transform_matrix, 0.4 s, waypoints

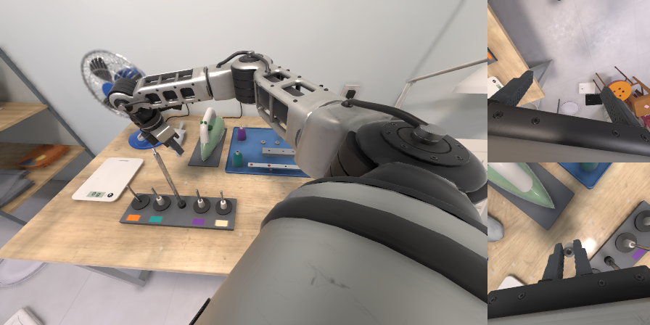R 528 -248 165, -3 -31 -95, -100 7 1, 17. L 400 366 396, 0 0 -100, 0 100 0, 110. Base. Head -51 45. Camera 91 -63 521, 44 -55 -71, -78 -63 0
right matrix: -0.061 -0.998 -0.028 0.528 -0.949 0.067 -0.308 -0.248 0.310 0.008 -0.951 0.165; gripper: 0.017
left matrix: -1.000 0.000 -0.001 0.400 0.000 1.000 0.000 0.366 0.001 0.000 -1.000 0.396; gripper: 0.110
base: 0.000 0.000 0.000
head: -0.889 0.787

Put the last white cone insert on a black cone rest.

right matrix: -0.148 -0.988 -0.048 0.555 -0.939 0.156 -0.306 -0.092 0.310 0.000 -0.951 0.156; gripper: 0.000
